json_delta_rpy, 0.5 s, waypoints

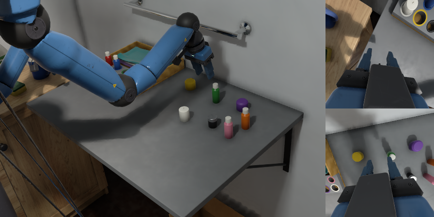R 668 -255 115, 30 -1 -95, -7 -100 -1, 44. L 410 289 92, 36 8 -93, 22 -98 0, 46. Base. Camera -323 -1035 846, 57 59 -57, 65 -75 -12

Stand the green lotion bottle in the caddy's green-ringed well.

{"right": {"position": {"x": 3.2, "y": -40.5, "z": -16.5}, "rotation": {"roll": -0.4, "pitch": 0.3, "yaw": -3.7}, "grip": 0.49}, "left": {"position": {"x": 0.0, "y": 0.1, "z": 0.0}, "rotation": {"roll": 0.1, "pitch": 0.5, "yaw": -0.3}}, "base": {"forward": 0.1, "left": 0.6, "turn_left": 0.0}}
